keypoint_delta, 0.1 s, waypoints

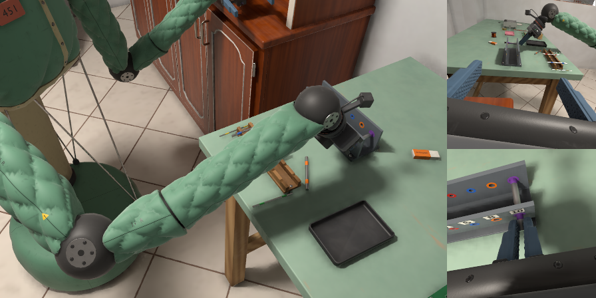R 297 672 635, 54 78 30, 48 0 -88, 9. L 91 575 1102, 41 7 -91, -91 12 -40, 110. Camera 1526, 0 74 67, 100 0 0

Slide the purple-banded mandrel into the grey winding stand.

R504499504493502510505501487 L499500500501500500501499501
